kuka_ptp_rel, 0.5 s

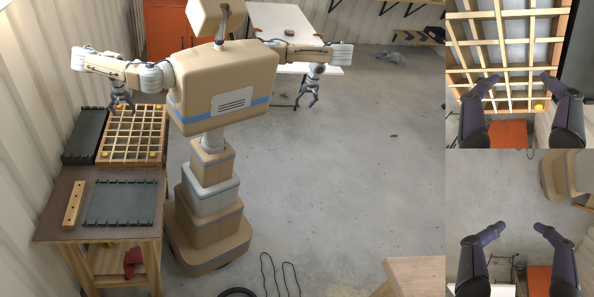R joints 73 146 -101 129 -65 -1 6, -30 -548 191, 0 0 -100, 41 91 0, 49, tips 0 -33 146, 0 33 147. L joints 93 46 -118 101 -64 -3 29, 367 338 126, 0 0 -100, 42 91 0, 71, tips 0 44 147, 0 -44 147. Torso joints 627. Base. Camera -949 575 1137, 60 -40 -69, -49 -87 8

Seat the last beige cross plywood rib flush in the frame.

R: PTP_REL {A1 0.09, A2 -0.19, A3 -0.15, A4 -0.04, A5 0.02, A6 -0.16, A7 0.11}
R: GRIP(49.7)
L: PTP_REL {A1 10.53, A2 6.13, A3 1.86, A4 19.60, A5 -8.15, A6 2.39, A7 12.65}
L: GRIP(70.5)
SET_torso({t1 0.8})
